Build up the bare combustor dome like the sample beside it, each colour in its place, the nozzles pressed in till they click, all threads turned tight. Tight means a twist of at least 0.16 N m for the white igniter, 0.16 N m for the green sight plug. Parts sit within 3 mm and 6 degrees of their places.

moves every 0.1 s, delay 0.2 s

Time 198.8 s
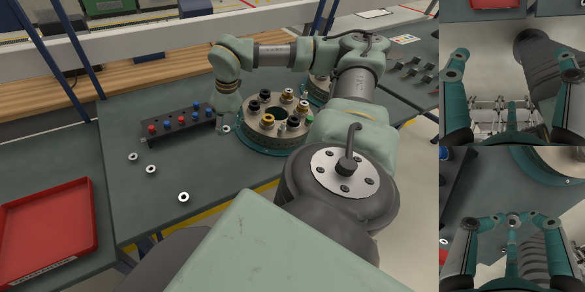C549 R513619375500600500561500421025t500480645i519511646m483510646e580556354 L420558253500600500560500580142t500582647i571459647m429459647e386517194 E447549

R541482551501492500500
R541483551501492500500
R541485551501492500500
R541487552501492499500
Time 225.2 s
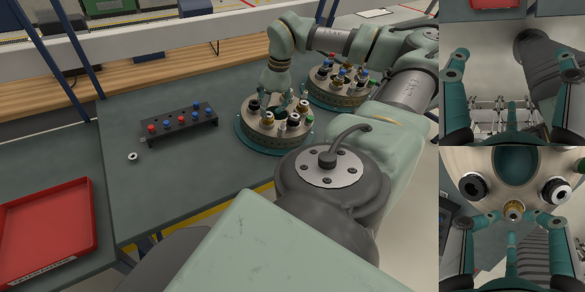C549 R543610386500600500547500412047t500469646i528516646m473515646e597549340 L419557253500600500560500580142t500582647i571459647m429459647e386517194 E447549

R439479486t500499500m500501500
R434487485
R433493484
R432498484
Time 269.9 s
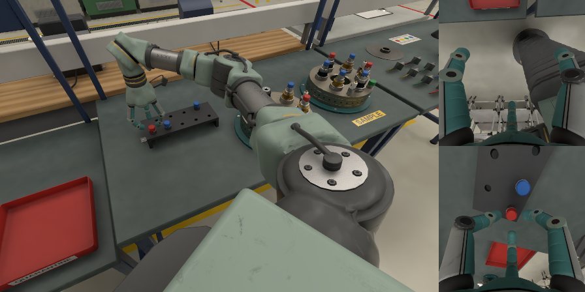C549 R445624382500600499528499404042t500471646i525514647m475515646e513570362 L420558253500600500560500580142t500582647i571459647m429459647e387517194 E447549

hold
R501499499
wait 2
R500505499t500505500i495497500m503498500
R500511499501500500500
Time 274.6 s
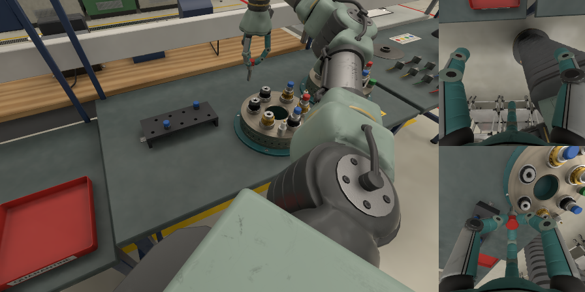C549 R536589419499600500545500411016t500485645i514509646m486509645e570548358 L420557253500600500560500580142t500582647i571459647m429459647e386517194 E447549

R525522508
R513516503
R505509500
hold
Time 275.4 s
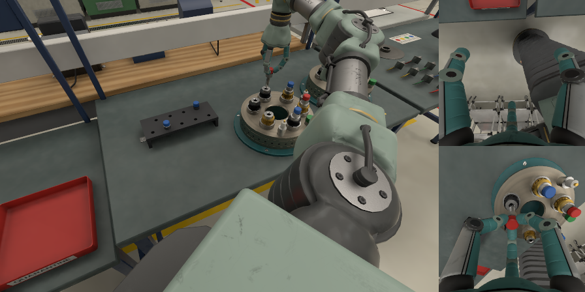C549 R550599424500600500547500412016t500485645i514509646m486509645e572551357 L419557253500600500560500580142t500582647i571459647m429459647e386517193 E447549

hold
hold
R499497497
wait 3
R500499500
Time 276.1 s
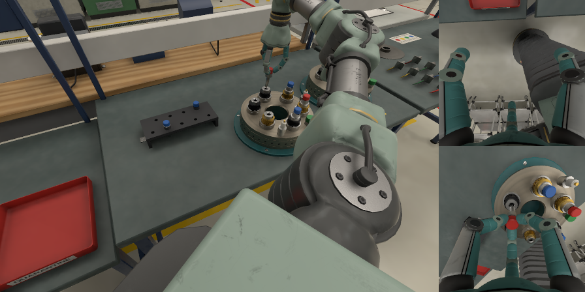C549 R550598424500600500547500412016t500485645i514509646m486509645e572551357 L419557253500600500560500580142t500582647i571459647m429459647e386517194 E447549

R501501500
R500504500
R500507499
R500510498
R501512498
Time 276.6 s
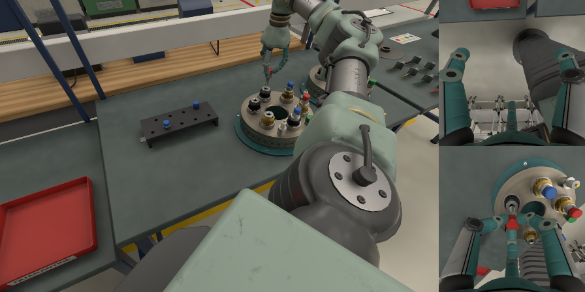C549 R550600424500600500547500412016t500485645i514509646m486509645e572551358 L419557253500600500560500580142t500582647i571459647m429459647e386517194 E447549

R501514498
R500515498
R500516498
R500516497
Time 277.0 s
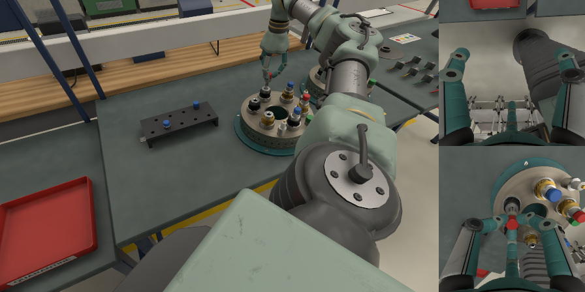C549 R550605424500600500547500412016t500485645i514509645m486509645e573552357 L419557253500600500560500580142t500582647i571459647m429459647e386517194 E447549

R501518498
R501518499
R503520500499500500500i465479469m535480469
R503522501
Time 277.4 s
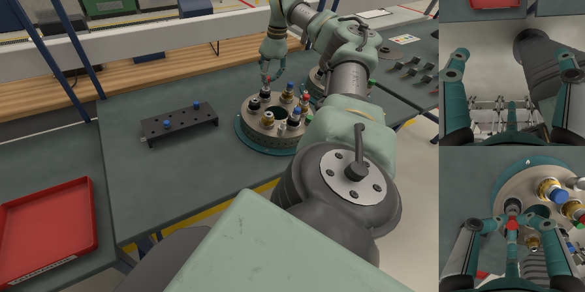C549 R549608425500600501547501412016t500485645i513509645m486509645e573554359 L420557253500600500560500580142t500582647i571459647m429459647e386517195 E447549

R503517501
R503513499
hold
hold
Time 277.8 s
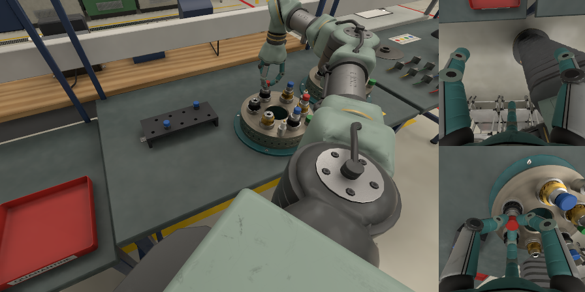C549 R550612425499600500547501412016t500485645i513509645m486509645e573554358 L420557253500600500560500580142t500582647i571459647m429459647e386517195 E447549

R502509500
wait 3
R501504499t500516492i480487488m520488488
R500500499t500501500i499500500m501500500
R500499499t500499500i501500500m499501500
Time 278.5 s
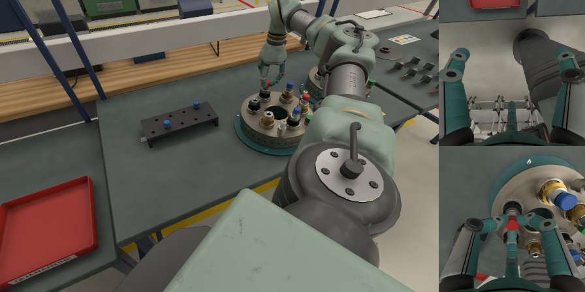C549 R550612426499600501547501412016t500485645i513509645m486509645e573555359 L419557254500600500560500580142t500582647i571459647m429459647e386517195 E447549

R500498498t500497500i501501500m498501500
R500491498t500496500i502501500m498501500
R499481497t500491500i507503500m494503500
R496466497t500490500i510504500m491504500
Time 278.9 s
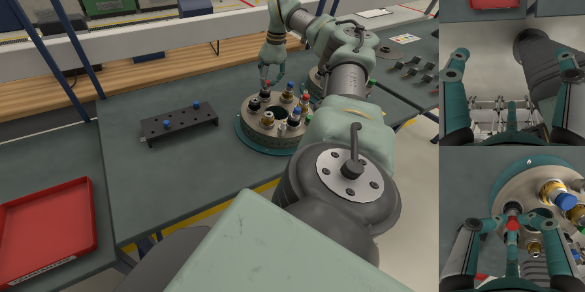C549 R549612425500600500547500412022t500483645i515511646m483511646e573554357 L419557253500600500560500580142t500582647i571459647m429459647e386517194 E447549

R491454496t500492501i508503501m493503501
R478450495m496502501
R464452494t500498501
R448466493
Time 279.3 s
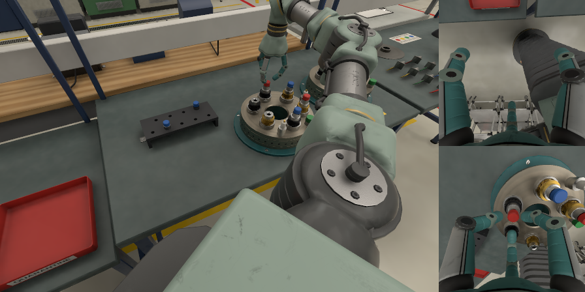C549 R548602424499600500547500412040t500473646i524514646m475514646e571551358 L419557253500600500560500580142t500582647i571459647m429459647e386517194 E447549

R438481492500500499500
R433498491
R432510490
R434519490
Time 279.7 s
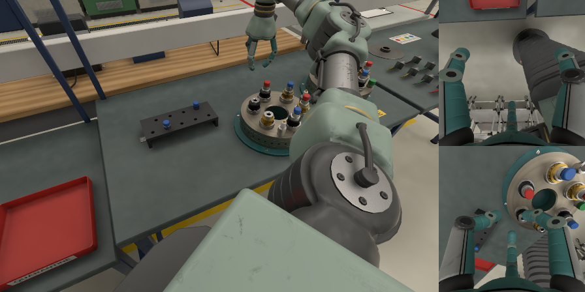C549 R531592422500600500547500412042t500471647i525515646m475515647e562548361 L419557253500600500560500580142t500582647i571459647m429459647e386517194 E447549

R436525491
R438530491
R439534491
R442538491499500500500
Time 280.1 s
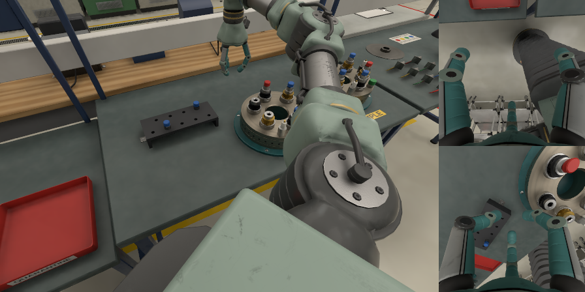C549 R510598420501600500547500412042t500471647i525515646m475515647e550551364 L420557253500600500560500580142t500582647i571459647m429459647e386517194 E447549

R445540492
R453541493
R462540494
R475534495
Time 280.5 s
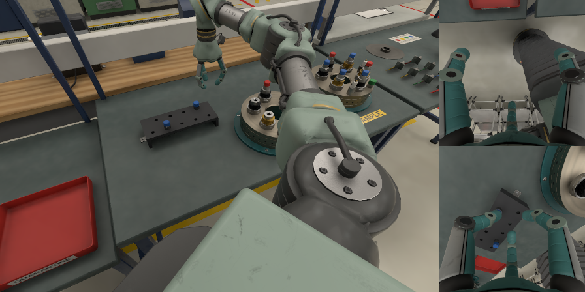C549 R491611418501600499547499412042t500471647i525515646m475515647e536557366 L420557253500600500560500580142t500582647i571459647m429459647e387517194 E447549

R486525496
R495514497
R498506498
hold
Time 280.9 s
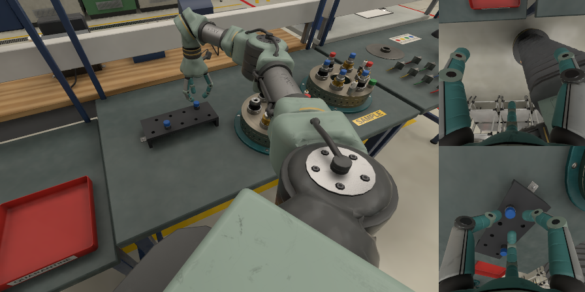C549 R483623417501600499547498412042t500471647i525515646m475515647e531562365 L420557253500600500560500580142t500582647i571459647m429459647e387517194 E447549

R500499498
hold
hold
R501505498t500505500i496497500m504497500
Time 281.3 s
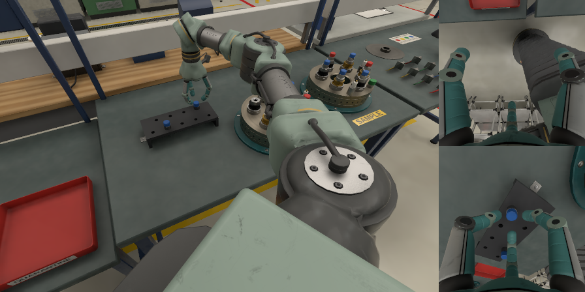C549 R482624417501600499547499412042t500471647i525515646m475515647e530563366 L420557253500600500560500580142t500582647i571459647m429459647e387517194 E447549

R501511498
R501515498501500500500t500505500i496497500m504497500
R500513498t500505500i496497500m505498500
R501510498t500505500i496498500m505498500
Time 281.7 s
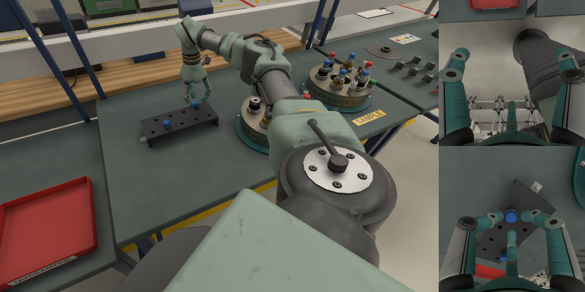C549 R482627417501600499547499412033t500476647i521512647m478512647e530564365 L420557253500600500560500580142t500582647i571459647m429459647e387517194 E447549

R501506498501500501500t500505500i496498500m505498500
Rt500505500i496498500m505497500
Rt500505500i496498500m504497500
Rt500499500i496497500m505497500
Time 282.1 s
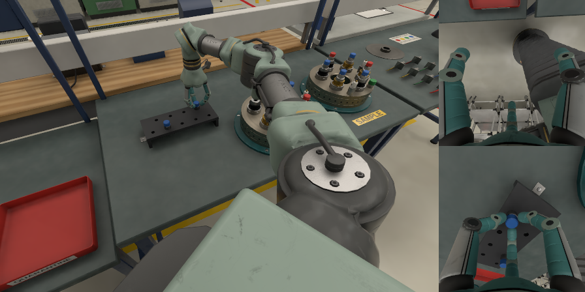C549 R482630417500600500547500412022t500482647i517510647m483510647e531566365 L420557253500600500560500580142t500582647i571459647m429459647e387517194 E447549

Rt500506497i493496496m508495496
Rt500519490i478487486m523487485
Rt500530481i466481472m534481471
Rt500530480i465481470m535480469
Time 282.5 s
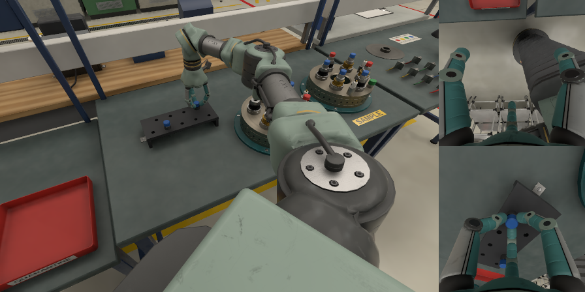C549 R482630417500600500547500412018t500483646i515508646m486508647e531566365 L420557253500600500560500580142t500582647i571459647m429459647e387517194 E447549

Rt500524486i471484478m528483478
R500494498t500522488i472484480m527483480
R500487498
R500479498
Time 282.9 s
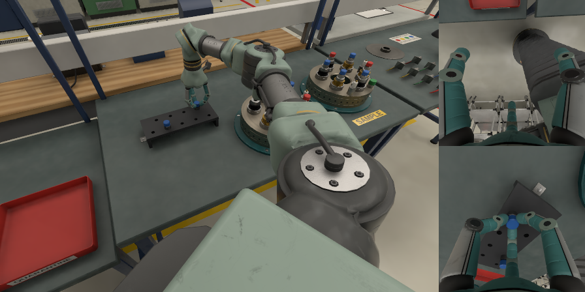C549 R482630417500600500547500412017t500485646i515508646m486508646e531566365 L420557253500600500560500580142t500582647i571459647m429459647e387517194 E447549

R500472498
R501467498t500524486i471483478m528483478
R501462497t500527483i468482474m532481474
R505456495t500530481i465480470m534480470
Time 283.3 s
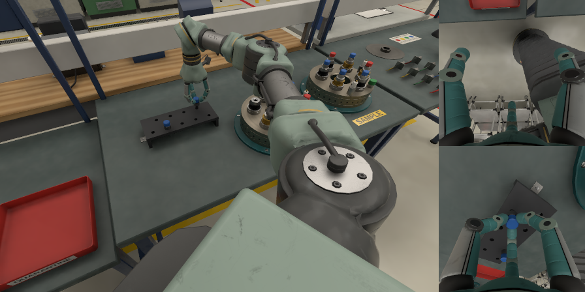C549 R482623417500600500547500412017t500484646i515508646m486508646e532562366 L420557253500600500560500580142t500582647i571459647m429459647e387517194 E447549

R513448492t500531479i464479467m536479467
R524445488
R534445482
R542452478
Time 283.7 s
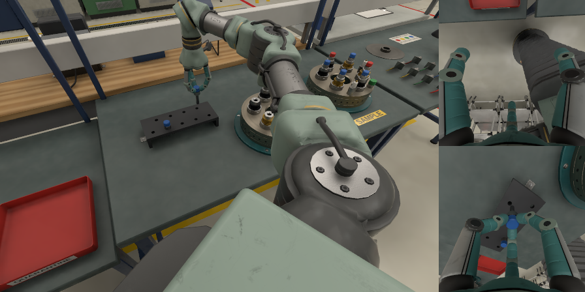C549 R485608415500600501547501412016t500485646i515508646m487508646e537555366 L420557253500600500560500580142t500582647i571459647m429459647e387517194 E447549

R549458475
R553465472
R556471471
R557477470
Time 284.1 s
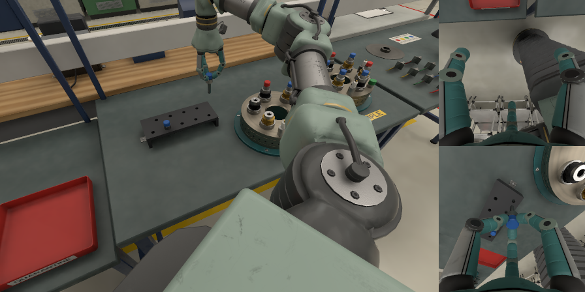C549 R500594408500600501547501412016t500485646i515508646m487509646e554549364 L420557253500600500560500580142t500582647i571459647m429459647e386517194 E447549

R559482470
R560487469
R561492469
R561499469
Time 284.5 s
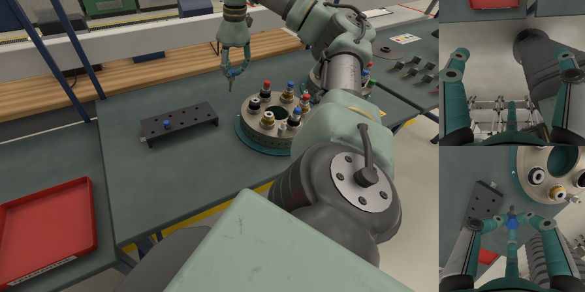C549 R519587399500600501547501412016t500485646i515508646m487509646e573549357 L420557253500600500560500580142t500582647i571459647m429459647e386517194 E447549

R560506469
R554514472
R545522477e538512470
R531525483e528507476
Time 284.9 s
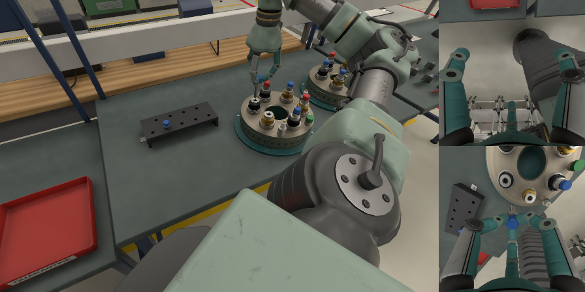C549 R539589390500600501547501412016t500485646i515508646m487509646e590555347 L419557253500600500560500580142t500582647i571459647m429459647e386517194 E447549

R518524490
R508518494
hold
hold
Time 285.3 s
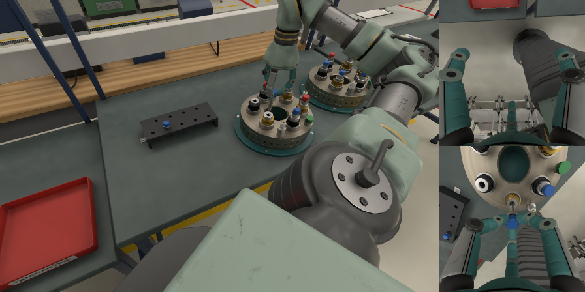C549 R546598386500600500547500412016t500485646i515508646m487509646e597558341 L419558253500600500560500580142t500582647i571459647m429459647e386517194 E447549

hold
R500498498
Rt500530480i463479467m535478467
hold
R499499499
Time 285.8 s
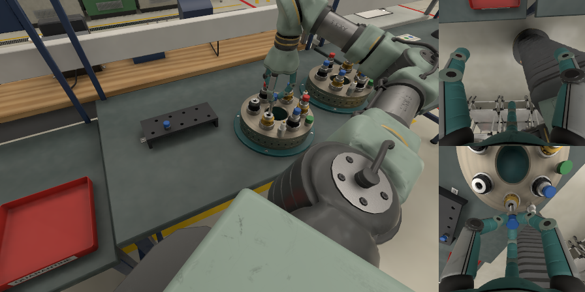C549 R547599386500600500547500412016t500485646i514508646m487508646e598558340 L419558253500600500560500580142t500582647i571459647m429459647e386517194 E447549

R498501499
R498505499
R498508499
R499511499
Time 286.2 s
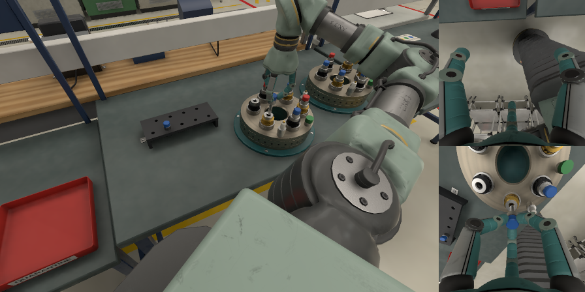C549 R546600386500600500547500412016t500485646i514508646m486508646e598558340 L419558253500600500560500580142t500582647i571459647m429459647e386517194 E447549

R500513498
R501515498
R501516498
R501516498
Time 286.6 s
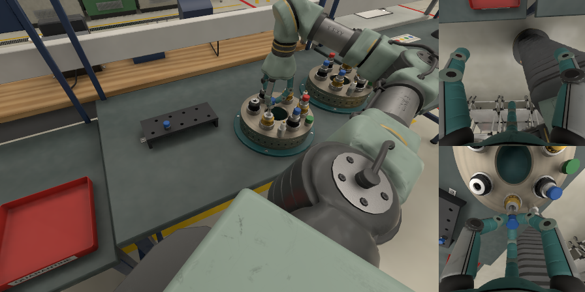C549 R546605386500600500547500412016t500485646i514508646m486508646e598559340 L419558253500600500560500580142t500582647i571459647m429459647e386517194 E447549

R501516498
R501517498
R502519499
R503521499i465479470m536479468
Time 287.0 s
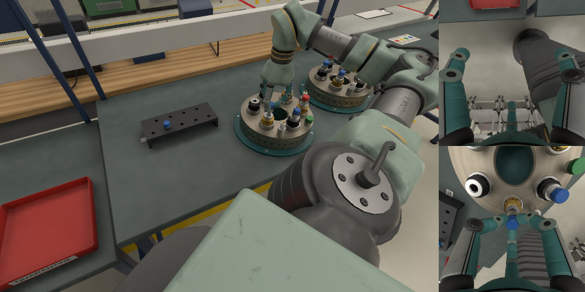C549 R546608387500600501547501412016t500485645i514508645m486508646e599560340 L419558253500600500560500580142t500582647i571459647m429459647e386517195 E447549

R503518500
R503514499
R503512499e500504500
Re500504500
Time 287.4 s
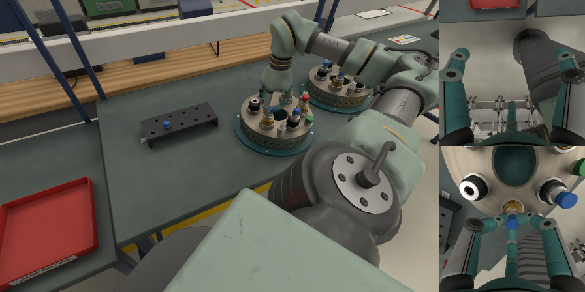C549 R546613387500600501547501412016t500485645i514508645m487508646e599560340 L419558253500600500560500580142t500582647i571459647m429459647e386517195 E447549

hold
hold
hold
hold
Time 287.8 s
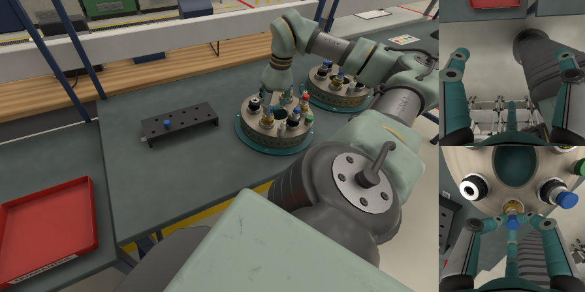C549 R546612388499600501547502412016t500485645i514508645m487508645e599560341 L419557254500600500560500580142t500582647i571459647m429459647e386517196 E447549

hold
R501505499t500516492i479488488m521488487
R500500499t500501500i499500500m501500500
R499499499t500499500i501500500m499500500
R500498498t500497500i501501500m498501500
R500491498t500496500i502501500m498501500
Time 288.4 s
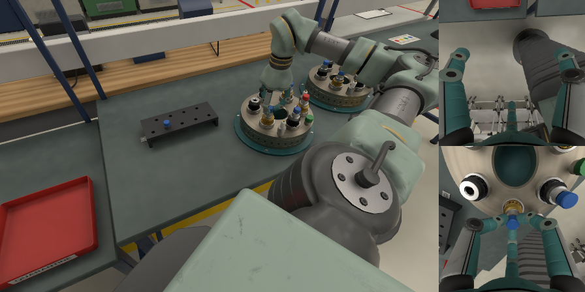C549 R546612387500600501547501412019t500484646i516510646m486510646e598560340 L419557254500600500560500580142t500582647i571459647m429459647e386517195 E447549

R499480497t500491500i506503500m493503500
R494464498500500500500t500490501i509505500m490505500
R486452498i507503500m492504500
R470450499
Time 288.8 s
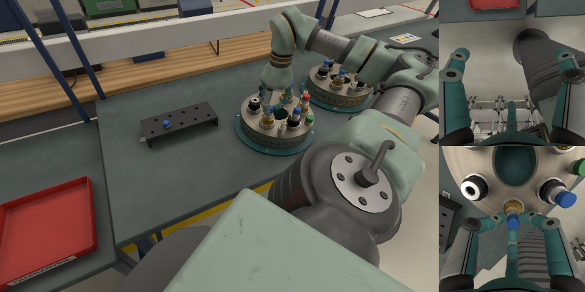C549 R546609386500600500547500412030t500478646i520512646m481512646e598558340 L419557253500600500560500580142t500582647i571459647m429459647e386517194 E447549

R454456500t500498500m499500500
R440470501
R432483501
R428496500e447486532
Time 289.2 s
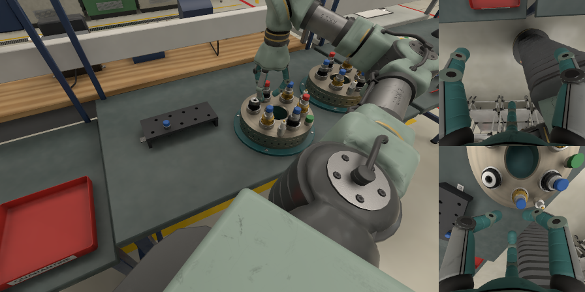C549 R535594387500600500547500412042t500472647i525514646m475515646e588554348 L419557253500600500560500580142t500582647i571459647m429459647e386517194 E447549

R427504500e445487529
R428511500500500500500e443490527
R429516500e441494524
R430521500
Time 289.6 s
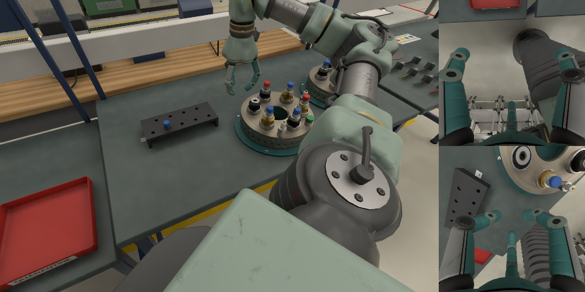C549 R512594387500600500547499412042t500471646i525514646m475514646e571551358 L420558253500600500560500580142t500582647i571459647m429459647e386517194 E447549

R431524500
R433528499
R434530499
R436534500500500501500
